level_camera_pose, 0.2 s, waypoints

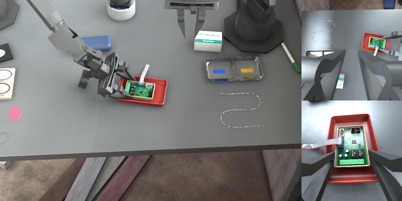R -51 1217 954, 71 70 -9, -14 1 -99, 59. L 123 1026 1009, 0 91 -42, -100 1 3, 25. Camera 1232, 1 80 60, 100 -1 0
R487804489571570491486501401059 L531756502500591458400501503025

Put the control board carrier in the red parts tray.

R487804489571570491486501401066 L531756502499591458400501503026
